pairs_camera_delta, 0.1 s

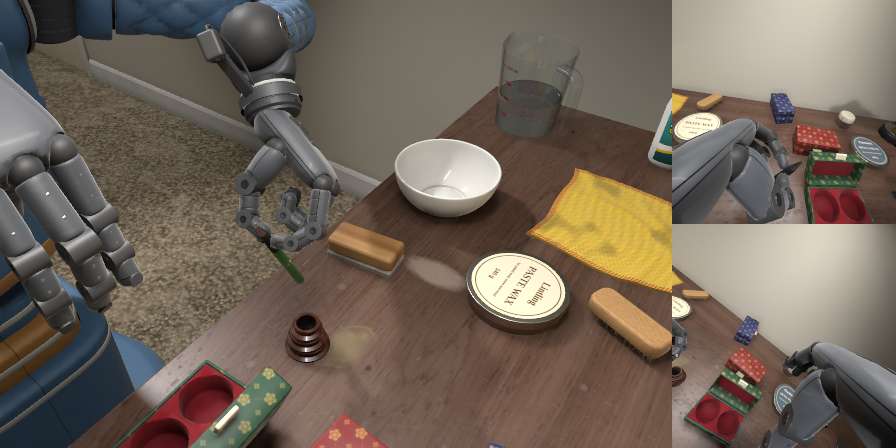R -185 11 383, 1 76 65, 79 39 -47, 96, tips 17 -13 122, 29 106 124, 6 107 125, -18 107 121. L -65 22 573, -37 93 1, -91 -37 19, 0, tips 17 -34 107, 25 -55 109, 6 -44 68, -13 -42 61. Camera 539, -2 -76 -64

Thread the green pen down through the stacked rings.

R: position x=+0 y=+0 z=+0 rotation rx=+0.0 ry=+0.0 rz=+0.0 | L: position x=+8 y=-4 z=-4 rotation rx=-7.4 ry=-3.4 rz=+3.9 thumb thumb_x=+0 thumb_y=-1 thumb_z=+0 index index_x=+0 index_y=+3 index_z=-1 middle middle_x=+0 middle_y=+0 middle_z=-1 ring ring_x=+0 ring_y=+0 ring_z=+0
